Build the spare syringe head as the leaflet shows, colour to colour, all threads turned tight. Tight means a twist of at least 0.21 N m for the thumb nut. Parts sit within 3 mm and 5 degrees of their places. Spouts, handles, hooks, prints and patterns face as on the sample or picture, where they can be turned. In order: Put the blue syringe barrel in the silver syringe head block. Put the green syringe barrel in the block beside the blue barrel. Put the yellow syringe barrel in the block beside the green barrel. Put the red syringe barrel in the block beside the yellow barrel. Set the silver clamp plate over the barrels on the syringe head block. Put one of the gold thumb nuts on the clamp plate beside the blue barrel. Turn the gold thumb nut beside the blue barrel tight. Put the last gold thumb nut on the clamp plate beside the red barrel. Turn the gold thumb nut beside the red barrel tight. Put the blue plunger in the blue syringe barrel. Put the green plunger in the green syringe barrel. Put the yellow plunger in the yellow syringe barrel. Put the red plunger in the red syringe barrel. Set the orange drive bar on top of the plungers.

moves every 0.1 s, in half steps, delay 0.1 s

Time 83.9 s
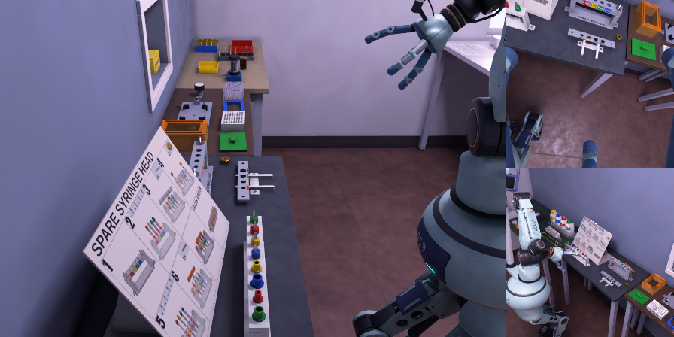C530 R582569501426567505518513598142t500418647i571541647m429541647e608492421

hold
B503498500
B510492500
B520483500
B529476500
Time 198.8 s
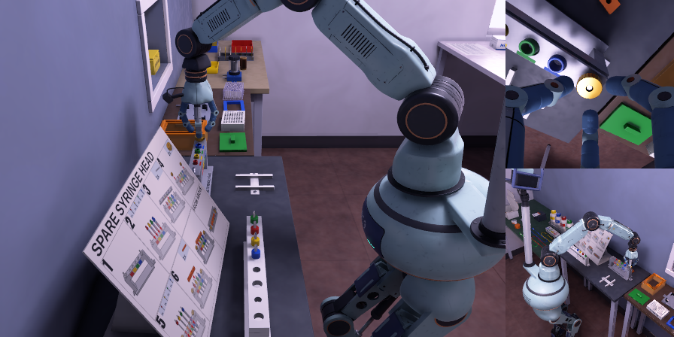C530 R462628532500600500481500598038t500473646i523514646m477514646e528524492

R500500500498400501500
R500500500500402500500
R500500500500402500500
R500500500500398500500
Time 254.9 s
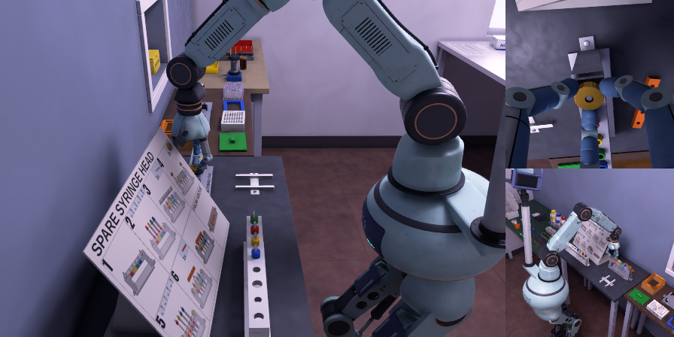C530 R463632486500600499420500560027t500478647i519509646m482511646e530516471

Rt500494500i505504500m494503500
Rm496502501
R502500499
Rm499501500
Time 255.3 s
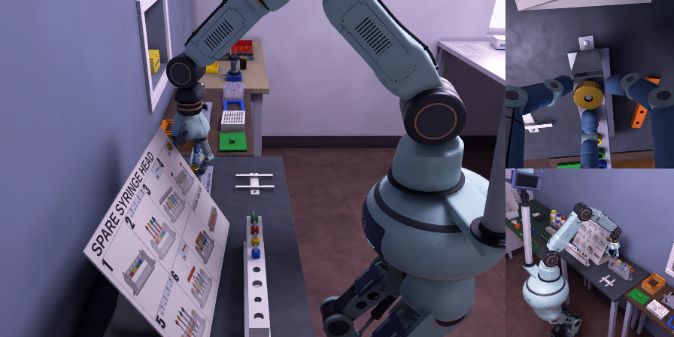C530 R463632486500600500420500560038t500472647i523513646m477513646e530516471

hold
R500500500500498500500i500501500
R500500500500494500500m499500500
R500498500500490500500
R500494500500480500500
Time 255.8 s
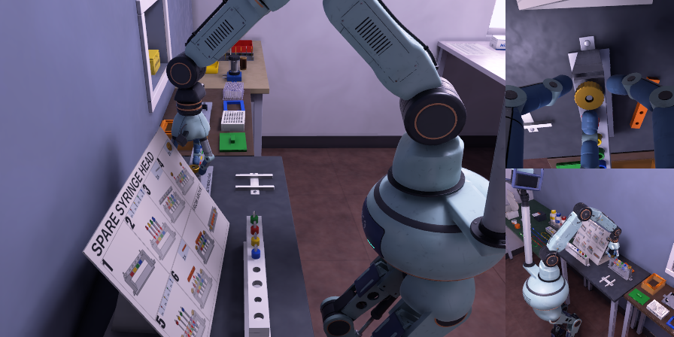C530 R463632486500600500419500558040t500472647i524514646m476514646e530516471

R500492500500464500500
R500494500500434500500
R500498500500410500500
R500500500500398500500
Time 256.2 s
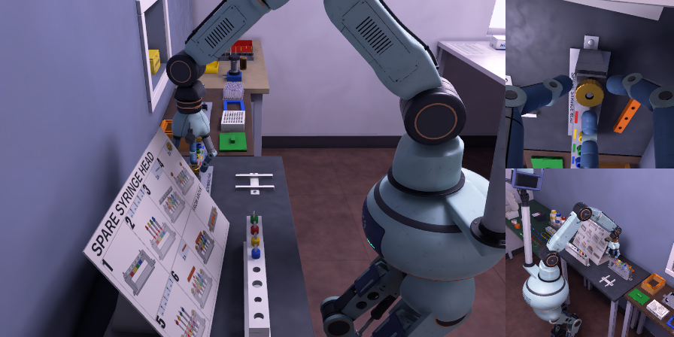C530 R463631486500600500405500532040t500472647i524514646m476514646e531515471

R500500500500396500500
R500500500500394500500
R500500500500394500500
R500500500498396501500
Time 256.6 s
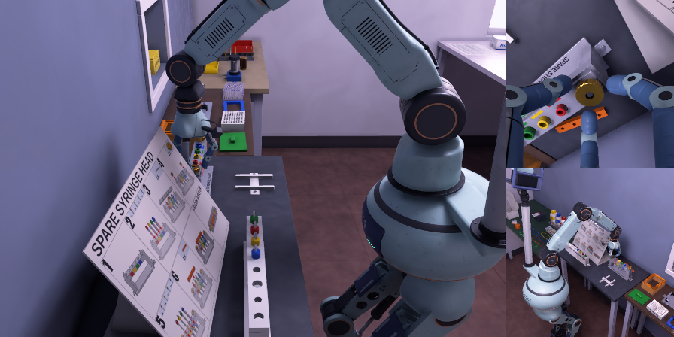C530 R463631486500600500411500455040t500472647i524514646m476514646e530515471

R500500500498396501500
R500500500500396500500
R500500500501396502500
R500500500501394502500
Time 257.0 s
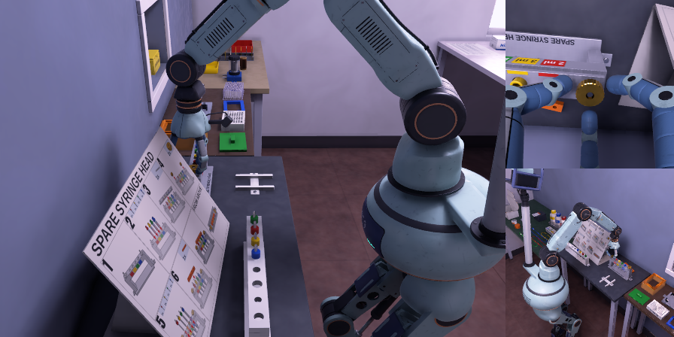C530 R463631486500600500468500405040t500472647i524514646m476514646e530515471

R500500500500398500500
R500500500500396500500
R500500500500394500500
R500500500500398500500
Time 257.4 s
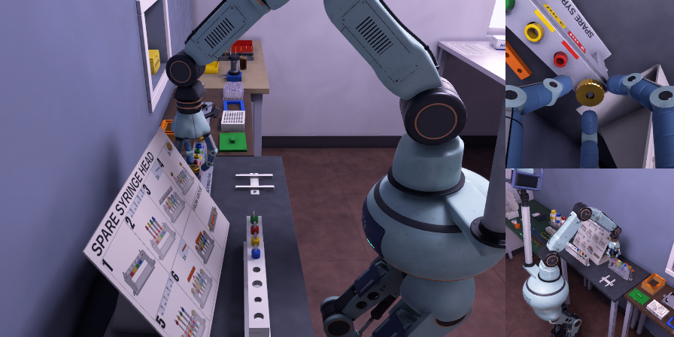C530 R463631486500600500546500411040t500472647i524514646m476514646e531515471

R500500500498402501500
R500500500498440501500
R501500502500480500500
hold
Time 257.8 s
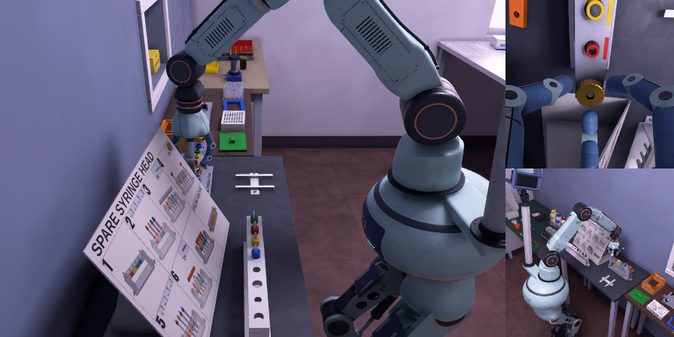C530 R463631486500600500591500458040t500472647i524514646m476514646e531515471

R500500500
Rt500505500i496498500m504498500
R500504500m508496500
R500508500t500505500i496498500m504498500
R500506500500502500500t500505500i496498500m504498500
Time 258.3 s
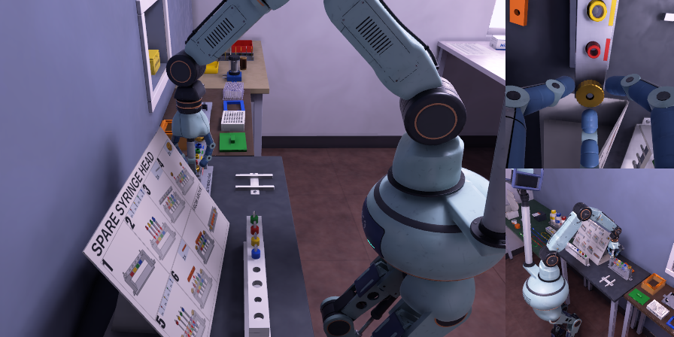C530 R463631486500600500591500458034t500476647i522513646m479512646e530515471

R500504500500504500500t500505500i496498500m499500500
R500502500500510500500t500501500i500499500m501499500
R500500500500524500500t500507496i491494495m511494495
R500500500500550500500t500514493i482490490m520489490
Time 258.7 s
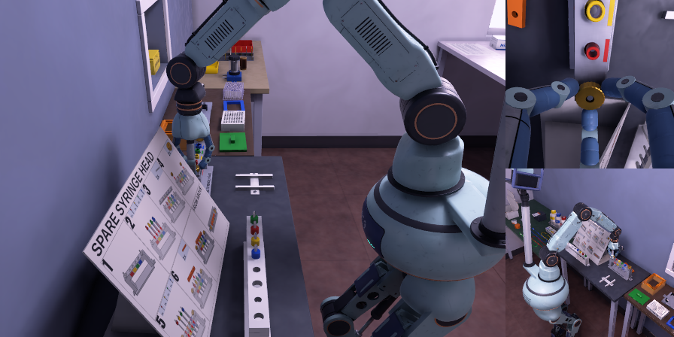C530 R463632486500600500589500455028t500479647i519511647m480511647e530516471

R500500500500572500500t500514493m519489490
R500500500500582500500t500514493i480491490m518487489
R500500500500586500500t500515493i479492489m517486489
R500498500502588499500i478493489
